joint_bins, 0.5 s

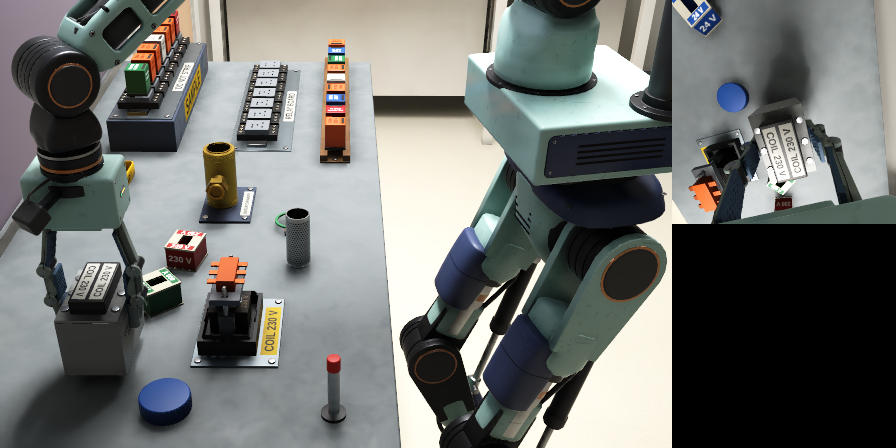R joints -11 62 17 62 -17 58 -50, 636 207 870, -1 -1 -100, 98 -21 -1, 69. Torso joints 399. Base. Camera 527 1031 1451, -17 -84 -51, -98 20 0

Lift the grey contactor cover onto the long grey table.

127 135 127 126 127 123 128 104 128 128 128 128
